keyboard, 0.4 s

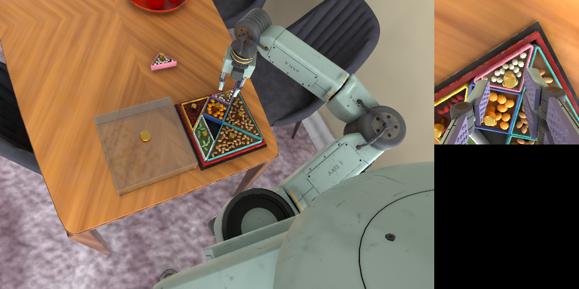R 177 710 502, 0 100 0, 99 0 -15, 35. Base. Camera 1544, 18 91 38, 98 -19 0

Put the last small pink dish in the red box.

> a69 r3 w40 q23
